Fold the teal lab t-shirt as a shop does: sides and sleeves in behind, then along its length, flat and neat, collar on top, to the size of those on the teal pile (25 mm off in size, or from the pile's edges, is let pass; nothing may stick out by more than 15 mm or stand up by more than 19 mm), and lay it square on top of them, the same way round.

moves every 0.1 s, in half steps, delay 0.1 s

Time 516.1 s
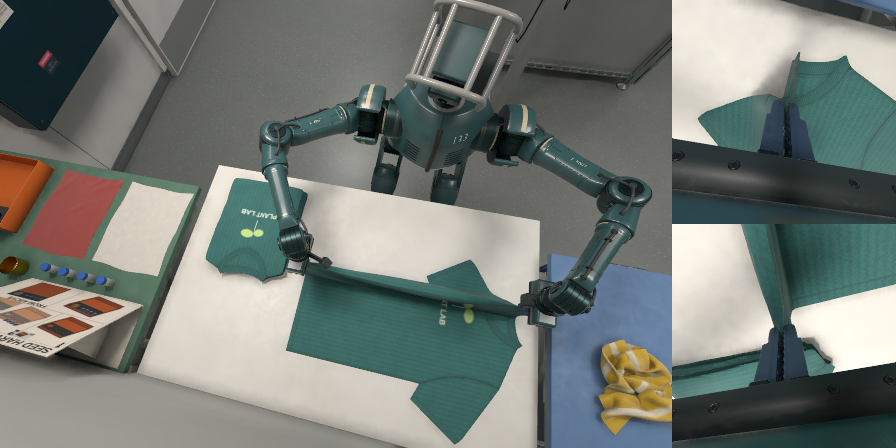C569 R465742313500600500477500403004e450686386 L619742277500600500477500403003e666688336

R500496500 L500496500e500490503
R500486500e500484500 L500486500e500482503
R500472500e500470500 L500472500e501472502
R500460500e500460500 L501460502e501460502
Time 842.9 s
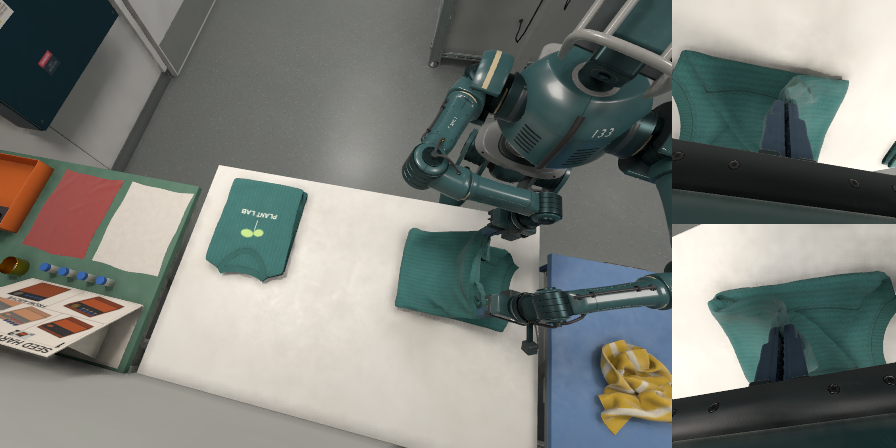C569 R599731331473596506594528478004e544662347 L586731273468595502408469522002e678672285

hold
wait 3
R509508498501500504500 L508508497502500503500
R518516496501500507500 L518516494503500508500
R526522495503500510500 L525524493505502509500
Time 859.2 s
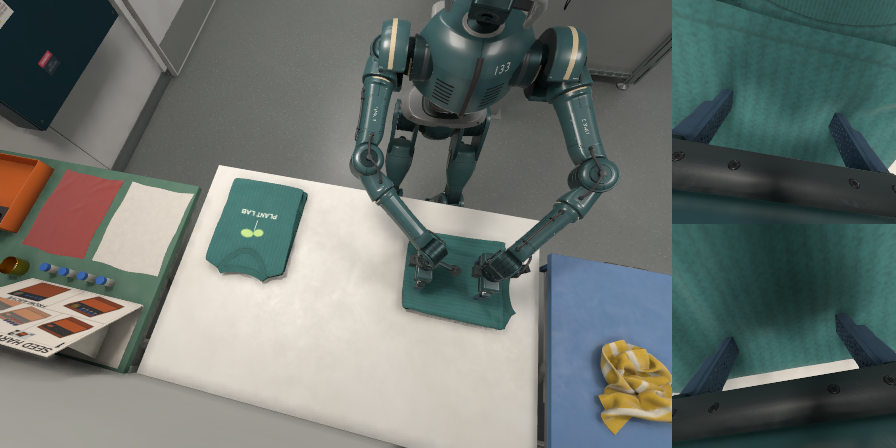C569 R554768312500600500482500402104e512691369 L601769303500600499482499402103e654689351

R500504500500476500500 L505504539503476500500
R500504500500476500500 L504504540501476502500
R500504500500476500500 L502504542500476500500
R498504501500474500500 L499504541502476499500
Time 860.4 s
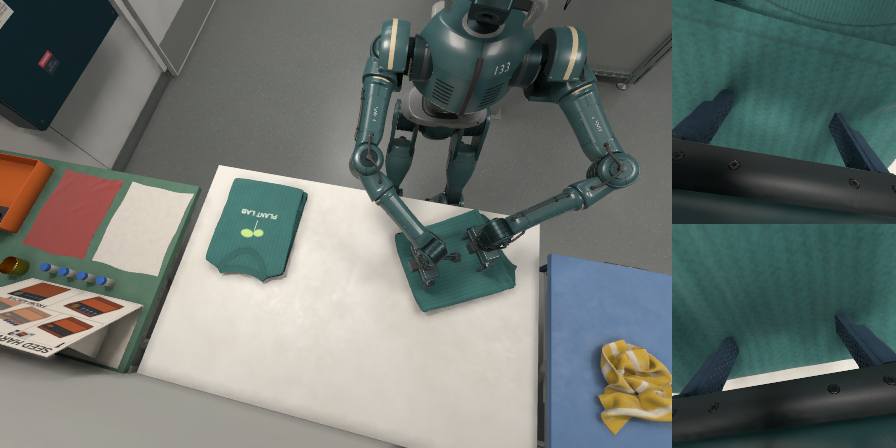C569 R555768312500600500528500404104e512690369 L600769325500600499528499404103e665688353

R497504500
hold
R499504498500498500500 L499504506502498499500
R499504498500494500500 L496504511502494499500
R500504500500488500500 L495504519500490500500
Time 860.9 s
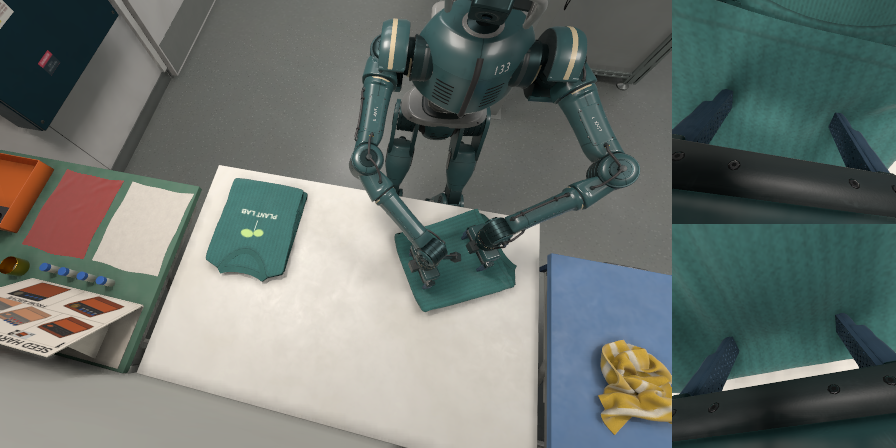C569 R554768312500600500529500404104e512690369 L600769325500600500530500404103e665688353

R498504501500484500500 L493504526500484500500
R498504501500480500500 L489504531501480502500
R499504498500478500500 L484504535501478502500
R499504498498476501500 L483504536500476500500
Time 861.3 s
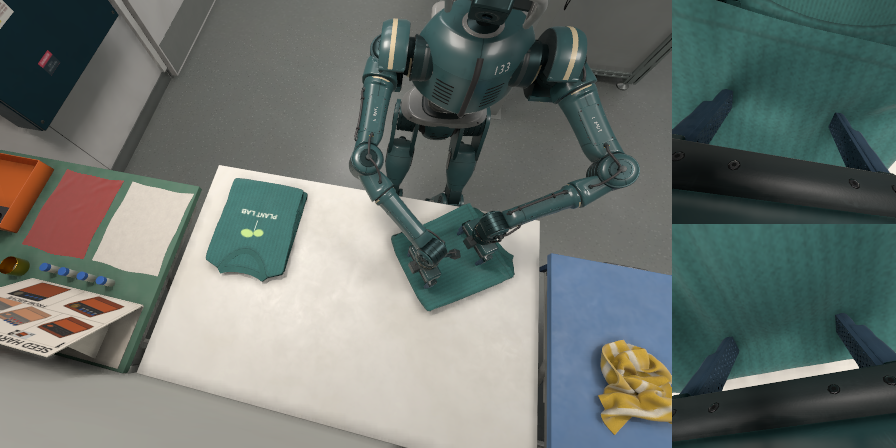C569 R554768312500600500542500409104e512690369 L597769332499600500543500409103e666689354

R499504498498476501500 L481504535502476499500
R499504498500476500500 L480504536502476499500
R500504500500474500500 L477504536500476500500e485504497
R498504501500474500500 L476506537500476500500
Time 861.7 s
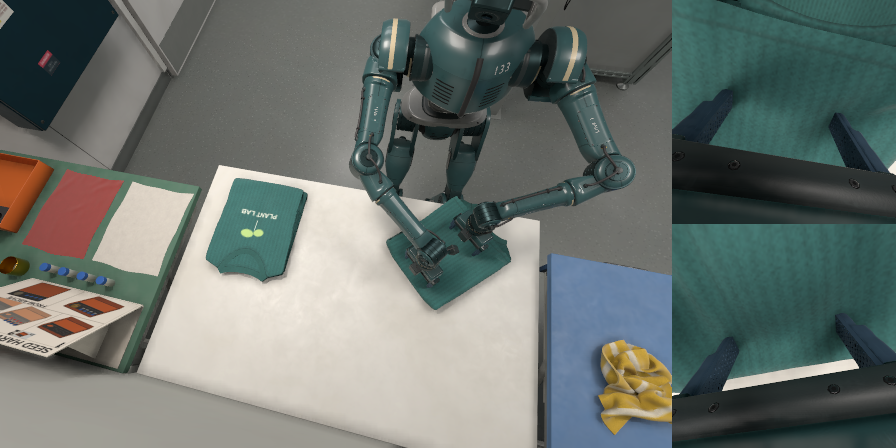C569 R555768312500600500557500418104e512690369 L593769339500600499558499418103e664690353

R498504501500476500500 L474504535500476500500
R500504503500476500500 L474504535502476499500
R501504504500476500500 L473506537503476500500
R499504506500476500500 L473506537501476502500
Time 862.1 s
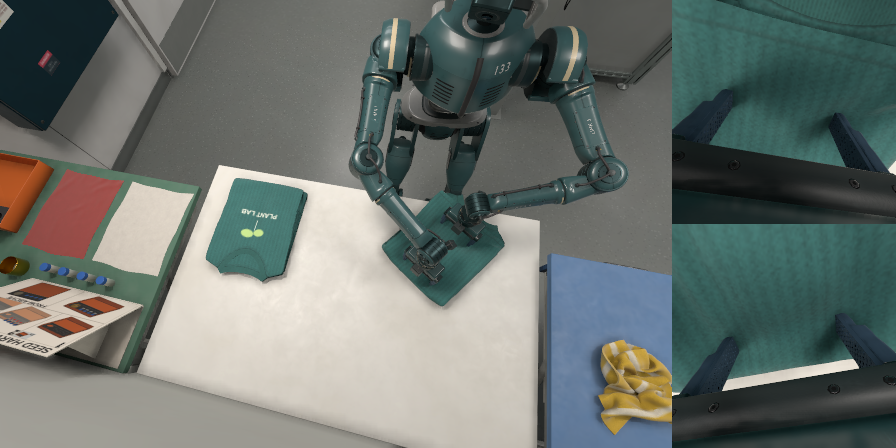C569 R555768312500600500569500428104e512690369 L589769345500600500569500428103e661691353

R501504507500474500500 L473504537500476500500
R502504509500474500500 L470504536500476500500
R502504509500476500500 L470506536502476499500
R501504512500476500500 L470506536502476499500
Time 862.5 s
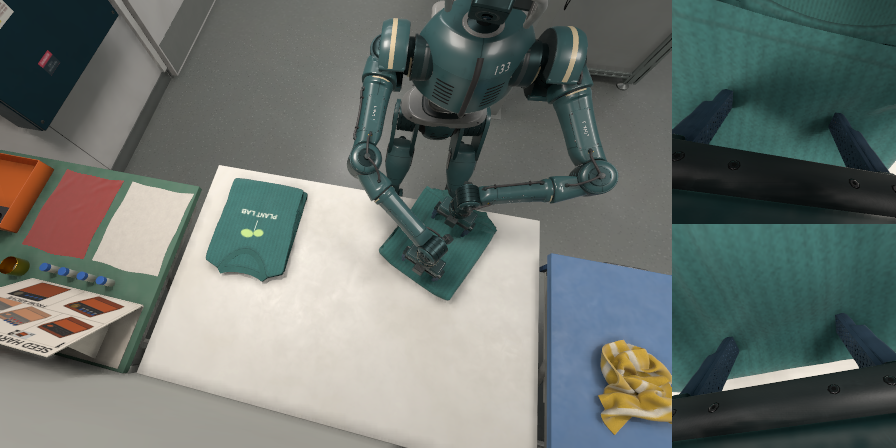C569 R555768314500600500582500442104e510690369 L582769353500600500582500443103e655695353

R503504513500474500500 L467504536500476500500
R503504513500476500500 L469504535500476500500
R501504514500478500500 L472506532501478502500e472510499
R501504514500480500500 L472506529501480502500
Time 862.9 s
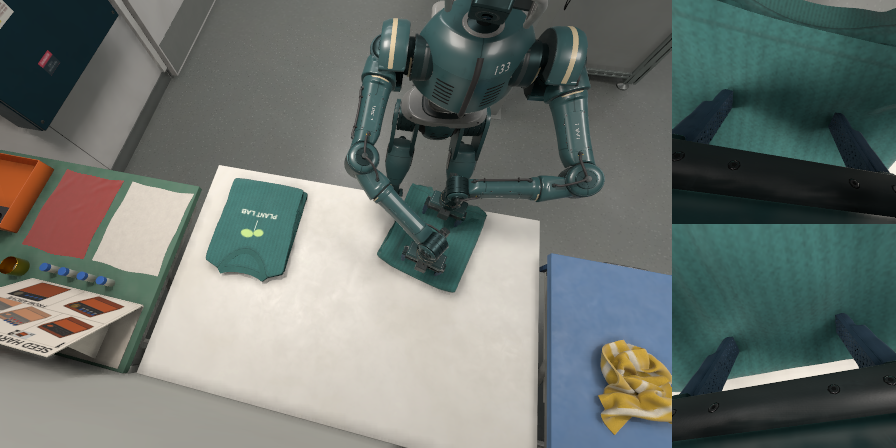C569 R556768317500600500590500457104e508689370 L576769359500600500591500457103e650697353

R501504514500480500500 L474504528500482500500
R502504516500482500500 L475506527502482499500
R504504515500484500500 L477506526502484499500
R503504513501486502500 L479506522500486500500
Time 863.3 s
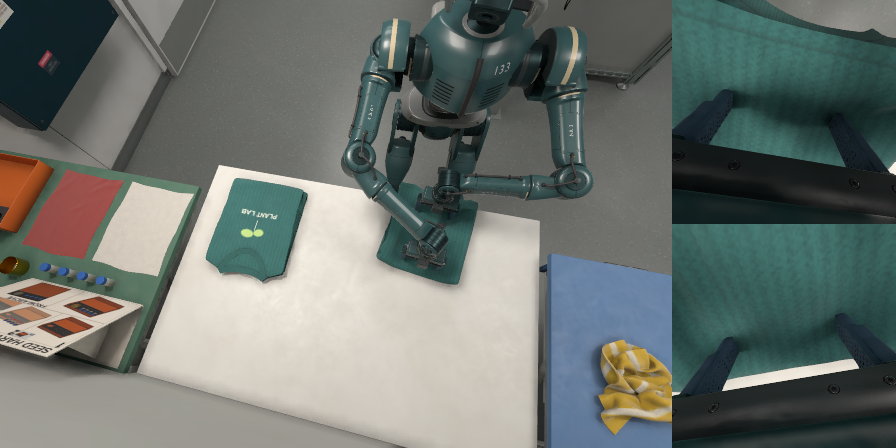C569 R556768319500600499595500468104e506689370 L572769364500600500595500468103e645699353

R501504512501486502500 L482506519500486500500
R502504509500488500500 L482506516501488502500
R501504507502490499500 L486506511502492499500
L491506507502494499500
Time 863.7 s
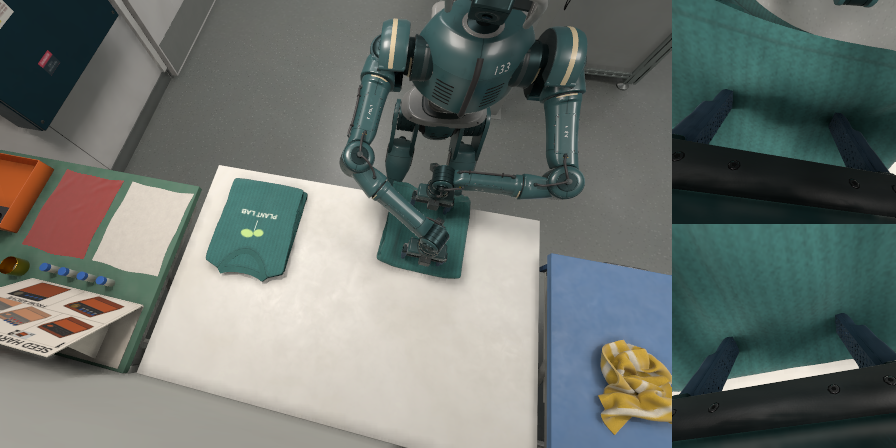C569 R557768321500600499597500476104e506689370 L568769367500600500597500477103e641701354

R500504503500498500500
hold
R500504500
hold
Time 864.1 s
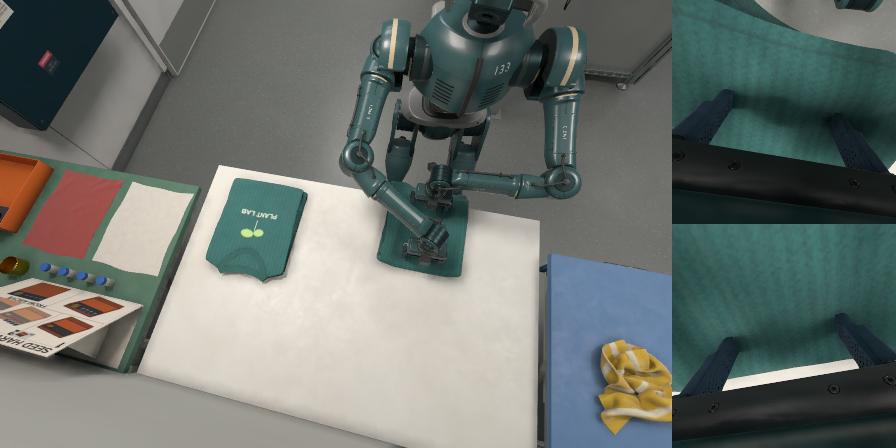C569 R557768322500600499598500478104e505689370 L567768368500600500598500478103e640701354

hold
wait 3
R498480501500500500490 L500482503500502500490
R497456502499504498490 L503460500498504501490
R486440511495510497500 L513444495497508505490
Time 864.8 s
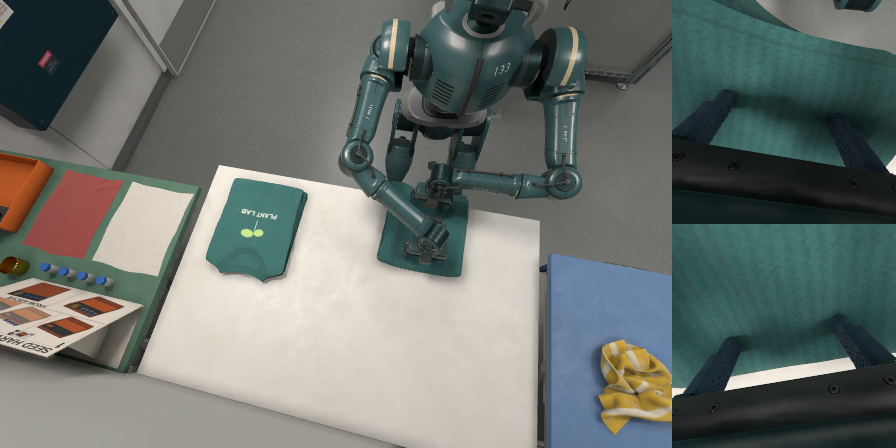C569 R557765322500600499598500478096e505688370 L567766368500600500597500477098e640701354

R473440524491514495500 L528440491493512508500
R457448533491514495500 L543448487493514508503
R453460537493512495500 L548460483492514506500e560466496
R468478525496508498500 L533478490495508504500
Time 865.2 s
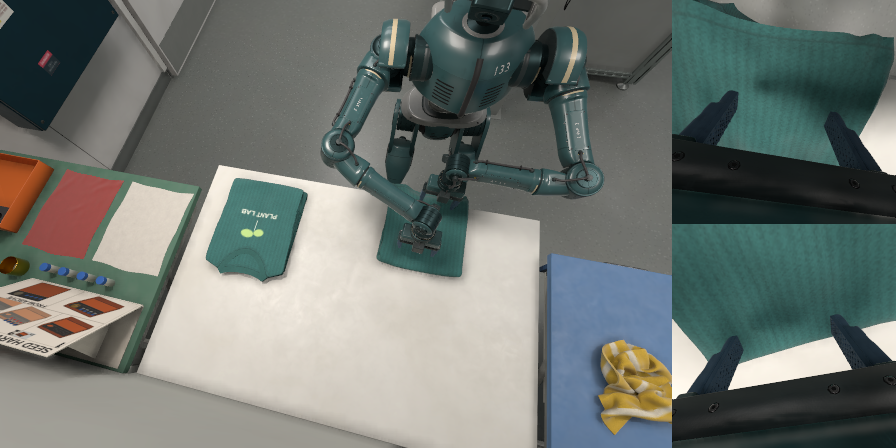C569 R549753328503600493595494468094e489680376 L575754365494600495595504468093e652693352

R489494509499504498503 L512492496
R501502502
hold
hold
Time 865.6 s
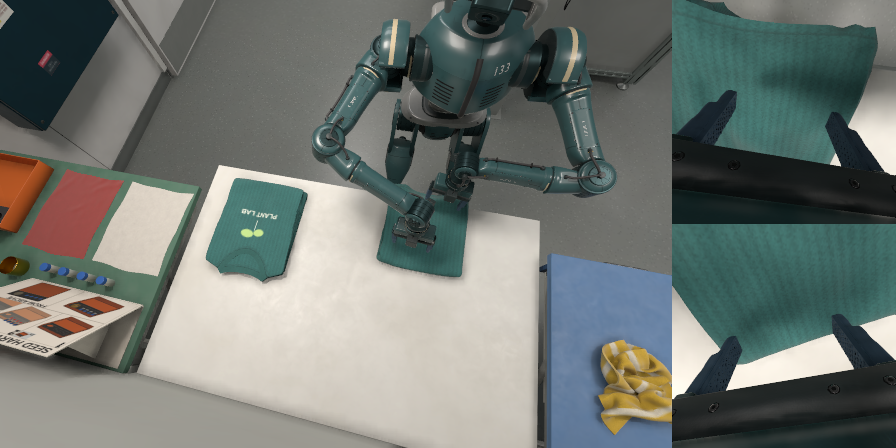C569 R548752329504600492594494466097e487680377 L577753365493600494594505467096e654692352

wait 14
B499500500
B491501497
B476501492
B460502488
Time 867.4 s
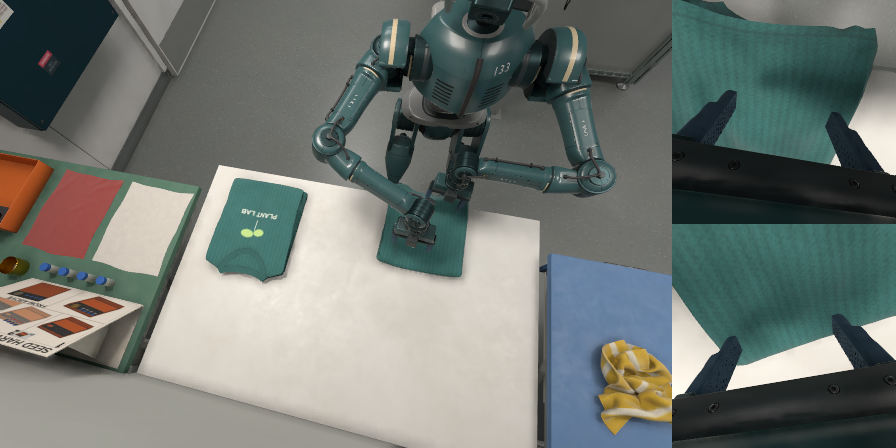C569 R548752330504600492594494466097e487680378 L577753365493600495594504467096e654692352

B449503485
B443503483
B442503482
B448503484
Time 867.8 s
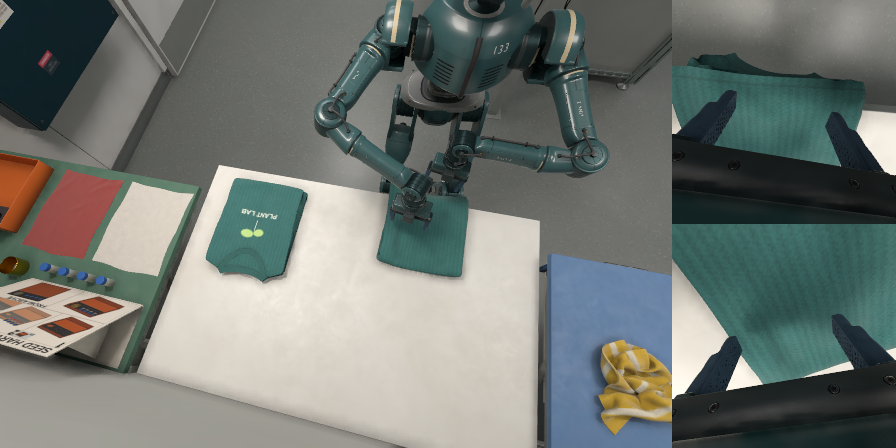C569 R547752355503600492592494462097e489680409 L578753389493600495593504462096e654692374

B457503487
B471502491
B487501496
hold
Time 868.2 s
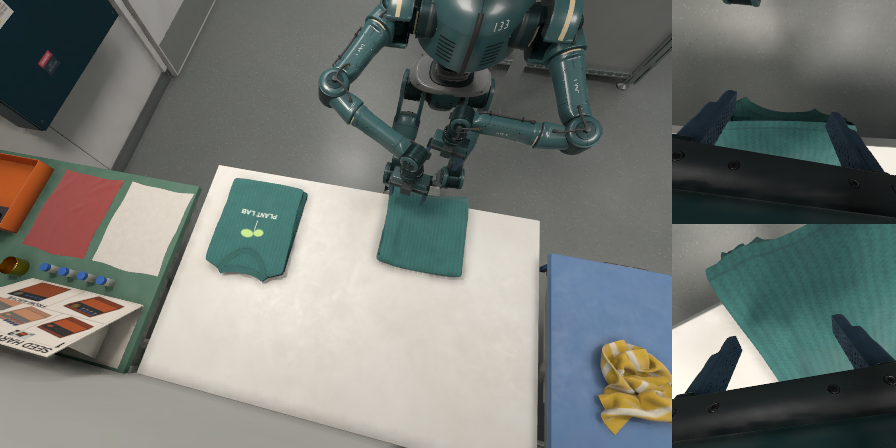C569 R547752373503600491591494459097e491680425 L579753406493600494591504459096e655692386

hold
hold
hold
hold
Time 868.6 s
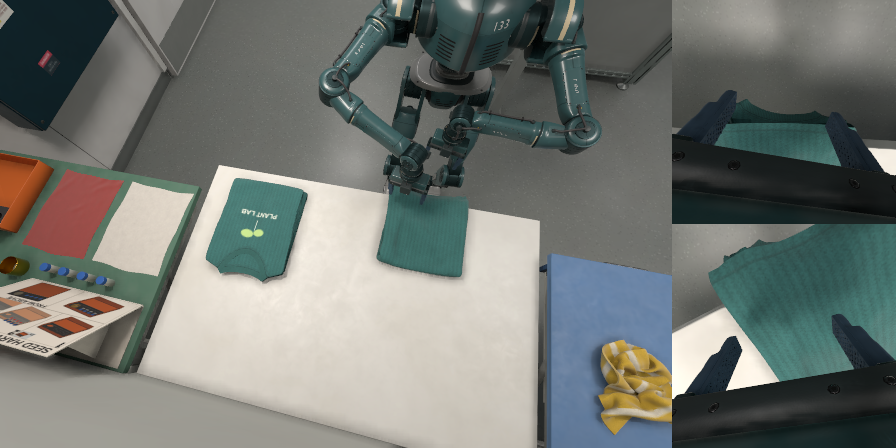C569 R547752372503600492591494459097e491680424 L579753405493600495591504459096e655692385

hold
R497496505496500495483 L503500498493504498472
R493492511491500492500 L508500494485510497500
R490490513488502491500 L509500493482512496500
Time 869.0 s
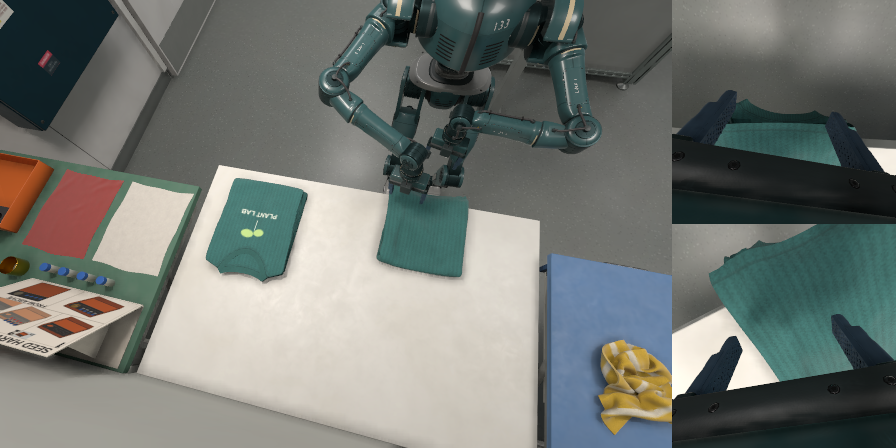C569 R547751373505599490591491459088e488680427 L580753404494599492590502457089e654691385

R491488512487502490500 L511500491481512495500
R491488512489500489500 L511500491478514494500
R491488515489500489500 L511500491478516494500
R490488516487502487500 L511500491478516494500
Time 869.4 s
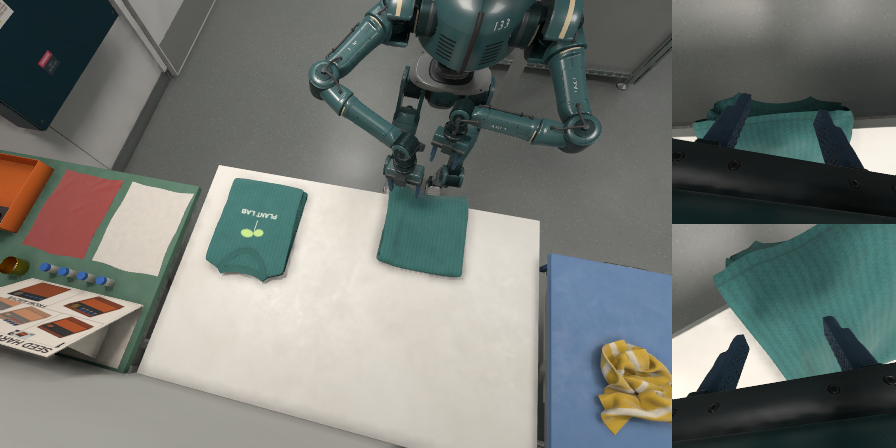C569 R545749375511598482590482459080e483680432 L581753403495598479586494450068e653689385

R490488516485502487500 L513500490475516494500
R490490516485502487500 L514500492475516494500
R491490515485500487500 L514500489475516494500
R491490515485500487500 L516500488472516494500
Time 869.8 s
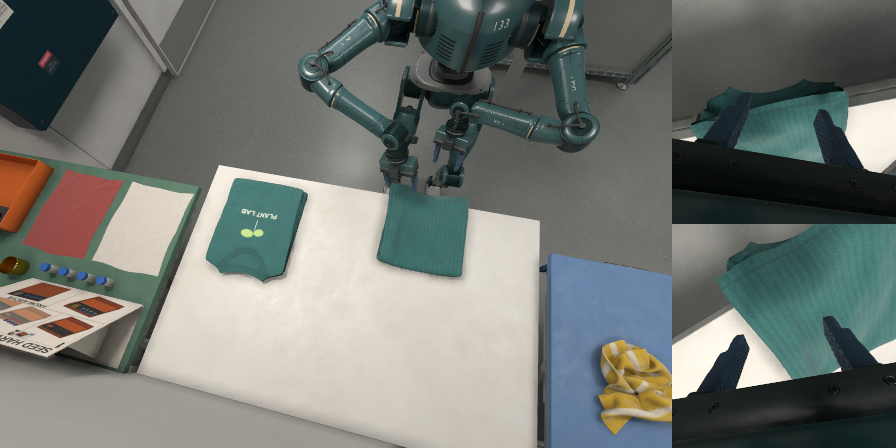C569 R543747379521593470586468461080e474681443 L585753401495592461578479442068e650687384

R490490516483502485500 L514500489471518492500
R488490517483502485500 L515502490471518492500e480488498
R490492516483500485500 L514500489472518494500
R491492515483500485500 L516500488471520492500
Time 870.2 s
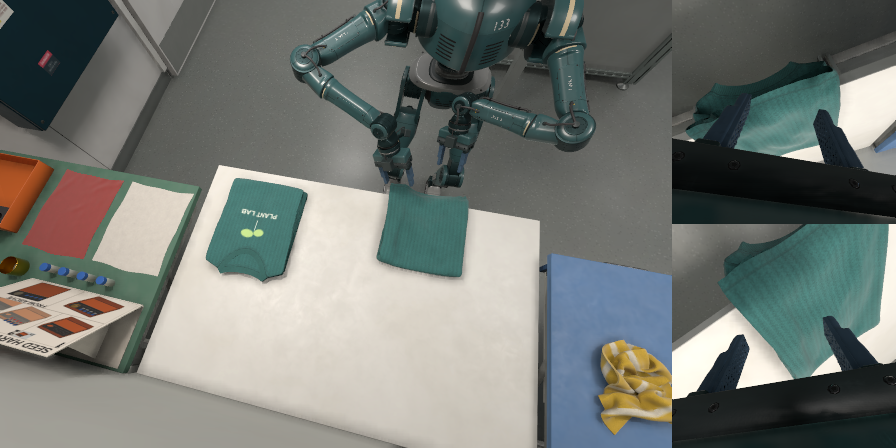C569 R541745382529587460583456464080e469682451 L587753399494584446570465438068e648686384

R491494517482502484500 L516500488469520493500
R490494516482502484500 L517500489469520493500
R491494515482502484500 L519500488468520492500
R493496513482502484500 L517502486468520492500
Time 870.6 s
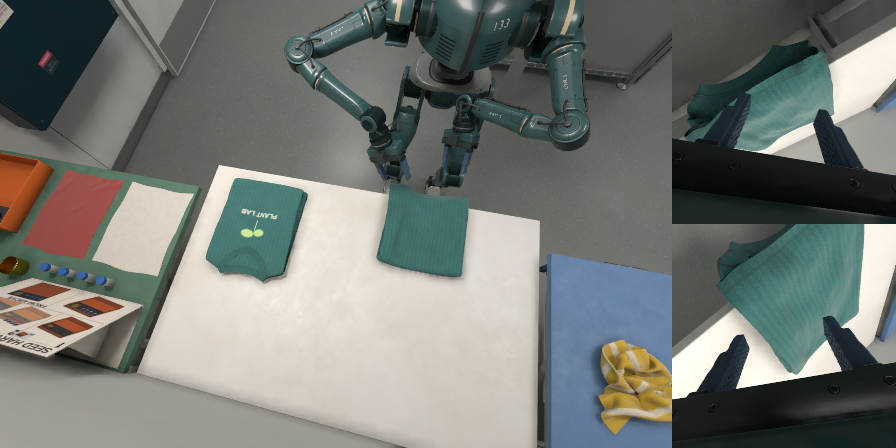C569 R539743385538577449577443470080e465683462 L591753396488571430559448438068e645685384

R491498515481502482488 L517502486468520492500e471496502
R493500513481500482500 L517500486468520492500
R491500512481500482500 L517500486468520492500e485510504
R493500511481502482500 L517500486468520492500e511528504
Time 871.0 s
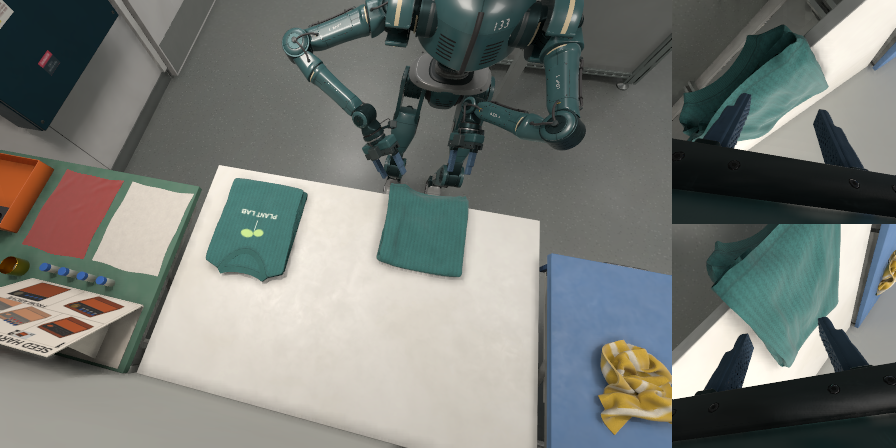C569 R537742388546564439568430478068e462685472 L594753393480553418547431444068e640684384

R494502512482502484500 L519502488468520492500e531538504
R495504514482502484500 L516502488468520492500e556548507
R494504512482502484500 L516502488469520493500e578554512
R493504511482502484500 L519500488469520493500e586548516
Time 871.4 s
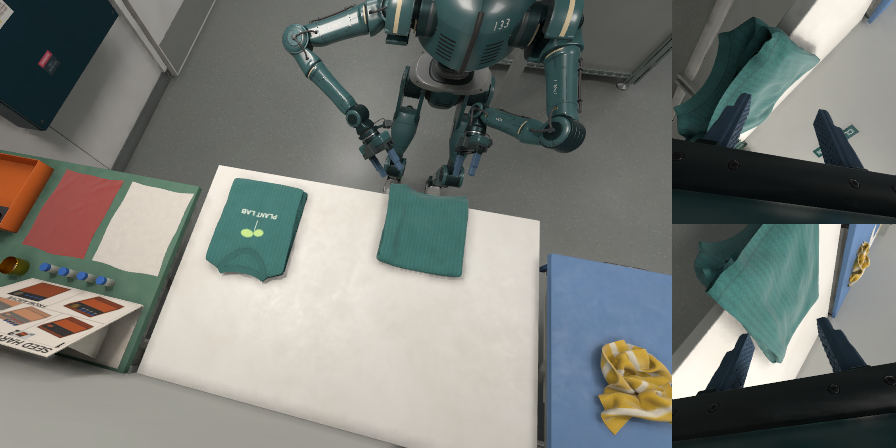C569 R536742390553549431559420488068e462689481 L598754391470535411535417456068e645692385

R495504509483502485500 L517500489471518492500e583538519
R495506509483502485500 L514500489472518494500e576530522
R493508511480502485500 L515500486471520495500e572522525
R493510511480502485500 L516500488469522493500e567514524
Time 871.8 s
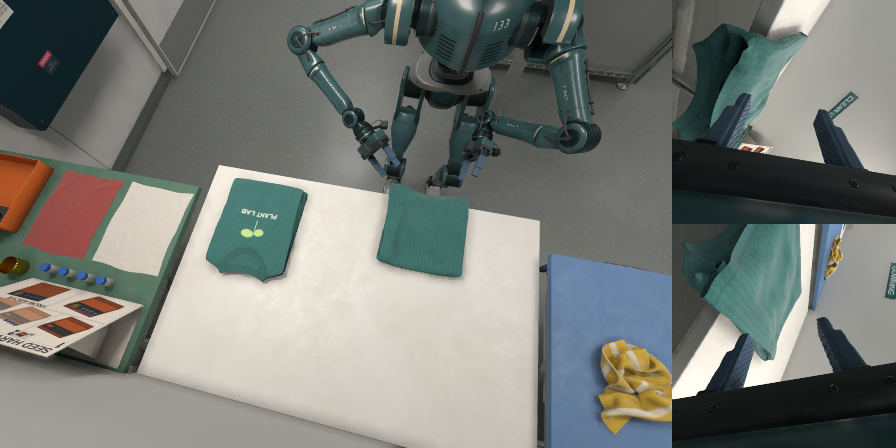C569 R535743392557534425549413498068e464698491 L601754388459518411525408470068e663700389

R493510511482502484500e523540533 L517498489468522492500e558508523
R493510508482502484500e520532522 L516500488469520493500e552506521
R493508508482502484500e518528516 L516500488469520493500e545502518
R496510508483502485500e515526509 L516500488471520495500e538500516
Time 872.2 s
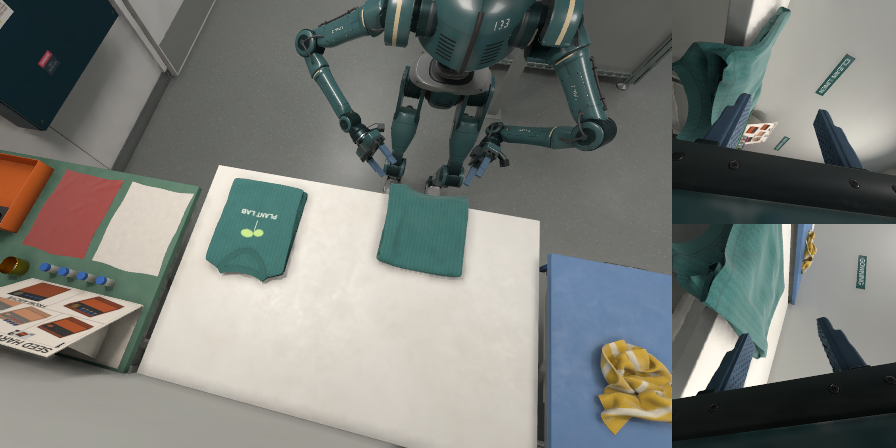C569 R534745394559517421539408510068e469707499 L605754386446500416517402488068e675702394

R498510507483502485500e512522503 L516500488472518494500e534498514
R498510507483502485500e512520496 L514500489472518494500e529498515
R498510507483502485500e511520491 L513500490474518493500e528496513
R499512506485502487500e510520490 L514500492475518494500e527498515
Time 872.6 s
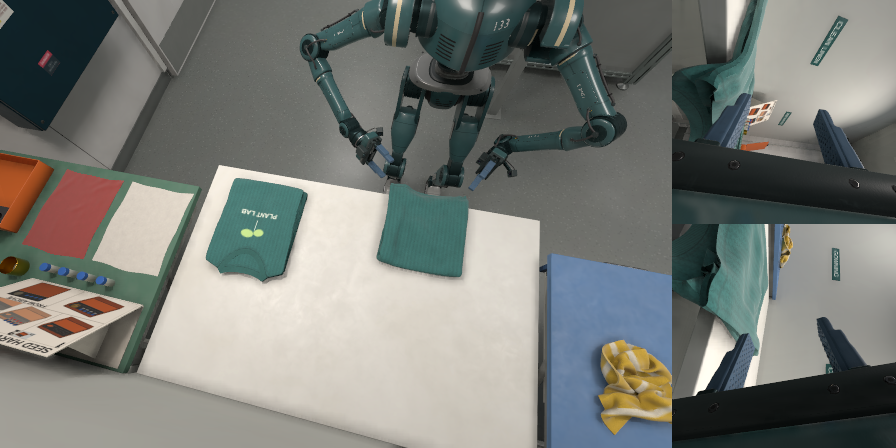C569 R533747396559500419529407521068e472711499 L608754383435486426513401508068e683702397

R498512504486502488500e509520485 L514500489475516494500e524500514
R498512504486500488500e510518484 L513500490475514494500e522500516
R498512504487500487500e512522486 L513500490478514494500e521500514
R500512503487502487500e516524488 L511500491479514496500e521500514
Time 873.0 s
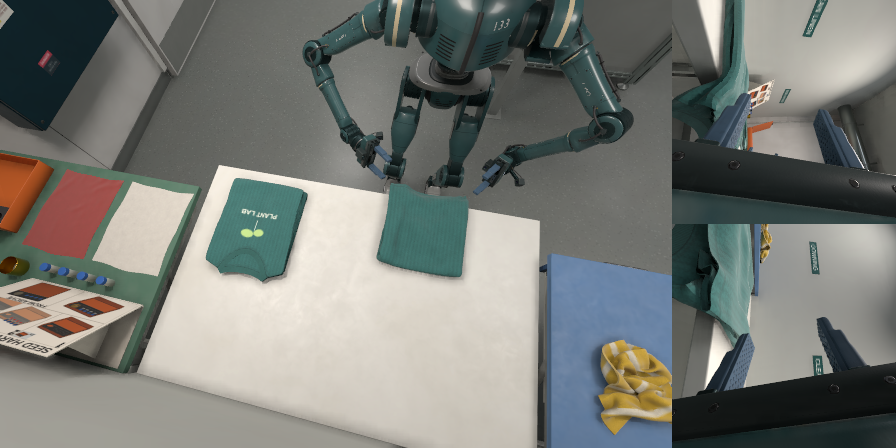C569 R533750397557484420519407532068e475717496 L611754381425476439510404526068e689702401

R500512503487502490500e518526491 L511500491479514496500e518502514
R500512503488500491500e518524491 L511500491481514495500e515502513
R500512503490500490500e516522488 L509500493481512495500e514502512
R500508503492502493500e510514490 L506500495488508497500e510502510
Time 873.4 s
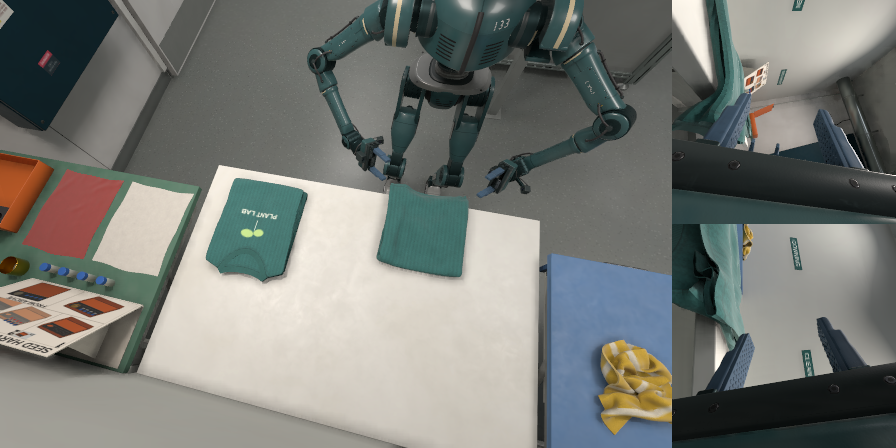C569 R532752398555474421513409540068e477721495 L613754379419471450510408538068e692702403

hold
hold
L500500500500500500500
hold
R500506500 L500504500
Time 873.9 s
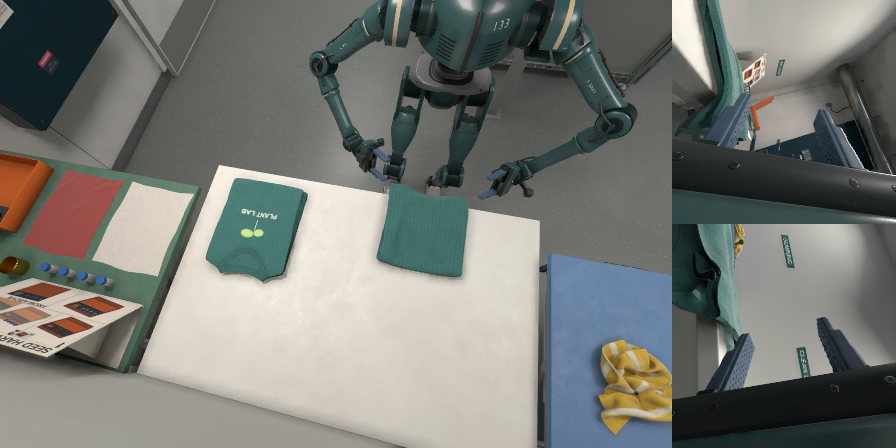C569 R532753398554469422511410543068e479722493 L614754379416469454510410542068e693703404

R500518500e500518500 L500516500e500516500
R500532500e500536500 L500532500e503534500
R502546499e500546500 L500548500e500546500
R500556500e505550496 L500556500e494552499
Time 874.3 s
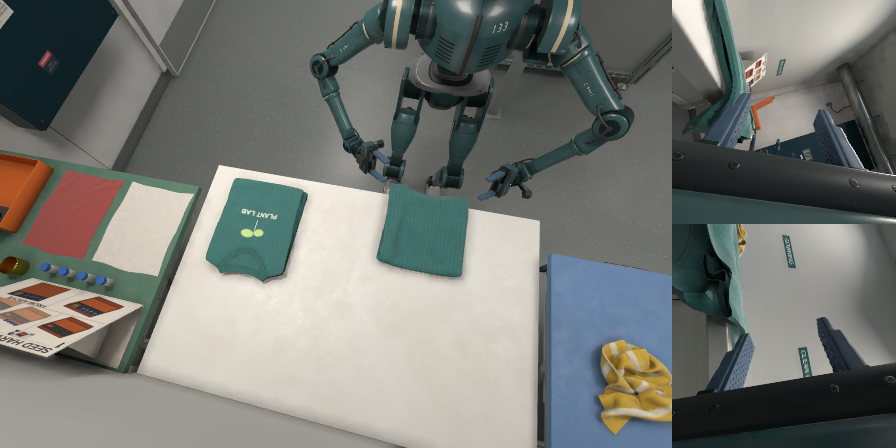C569 R532758398554469421511410543068e479728493 L614759379416469455510410542068e693709404

R500554500e505550496 L500554500e494550499
R500546500e502546499 L500546500e498546501
R499542498e500542500 L500542500e501542502
R500538500e500540500 L500540500e503540500
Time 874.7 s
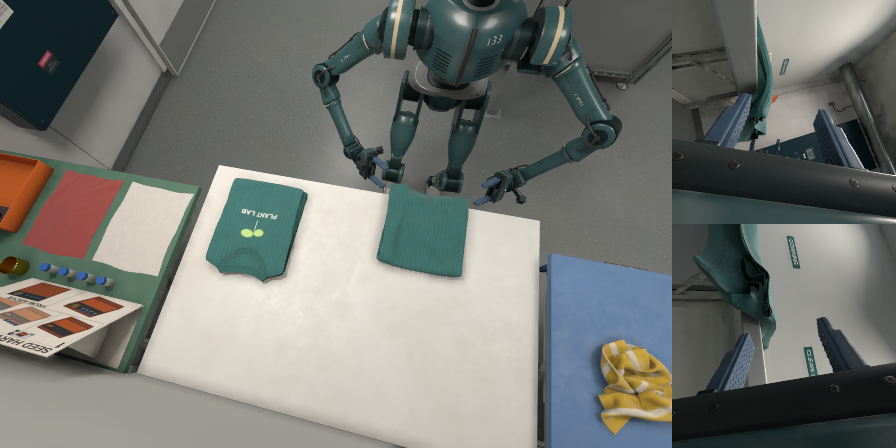C569 R533769398554469422511410543068e480738493 L614770379417469455510410542068e692719404

R500538500e498540501 L500538500e503538500
R500534500e496538501 L500534500e504536499
R500522500e494528502 L500522500e507526499
Re497512502
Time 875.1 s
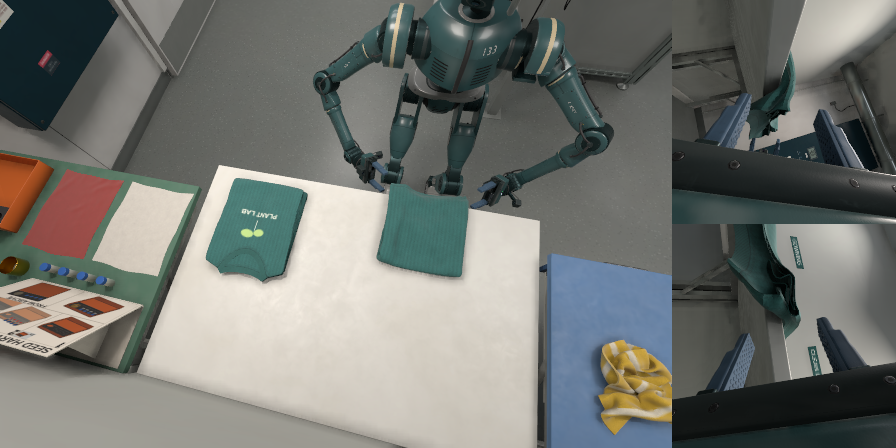C569 R533776398554469421511410542068e479745493 L614777379417469455510410542068e692725404

hold
hold
hold
R500502500
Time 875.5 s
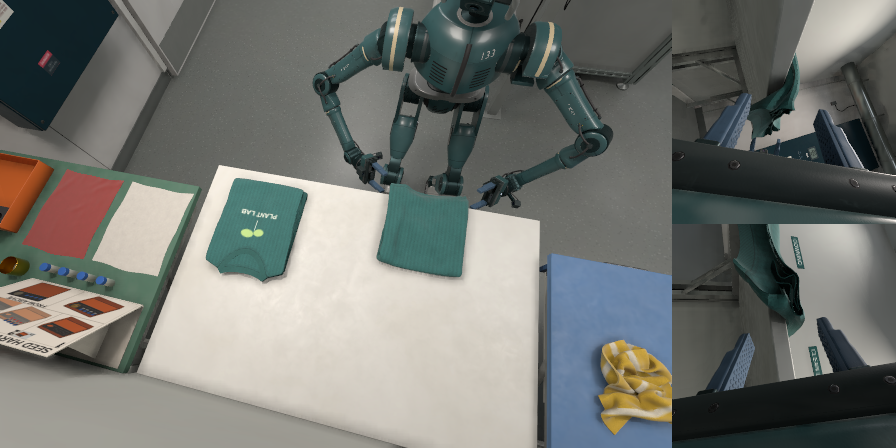C569 R533777398554469421511410542068e479746493 L614778379417469455510410542068e693726404

R502498496497498500508 L496498498496500501508
R508492484488498501500 L487490490488500501500e497510502
R516488475482500504500e513518467 L478484484482500504500e495518507
R523488472478500504500e512516457 L472484487478500504500e489524506
